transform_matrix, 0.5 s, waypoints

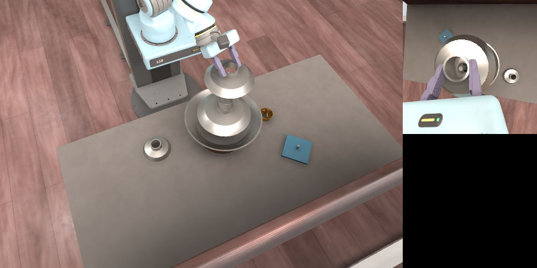R 617 24 373, 66 19 -73, 28 -96 0, 45. Base. Camera 1092 -260 991, -45 21 -87, 41 91 1
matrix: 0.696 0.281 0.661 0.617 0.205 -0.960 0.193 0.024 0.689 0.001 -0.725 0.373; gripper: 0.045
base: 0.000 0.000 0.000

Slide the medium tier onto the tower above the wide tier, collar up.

matrix: 0.700 0.273 0.660 0.615 0.204 -0.962 0.182 0.024 0.684 0.007 -0.729 0.299; gripper: 0.033
